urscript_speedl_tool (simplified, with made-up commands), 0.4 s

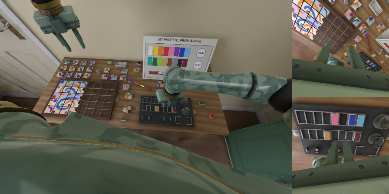R 104 500 224, 1 100 1, 98 -1 21, 13. L -284 287 383, 0 100 -1, 93 0 37, 44. Base. Camera 583, 0 88 47, 100 0 0

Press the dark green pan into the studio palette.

right: speedl(in_tool([-0.003, 0.043, 0.024, 0.00, 0.00, 0.02]), a=5)
right: rq_move(169)
left: speedl(in_tool([0.000, 0.000, 0.000, 0.00, 0.00, 0.00]), a=5)
left: rq_move(154)
set_base([0.000, -0.001, 0.002])
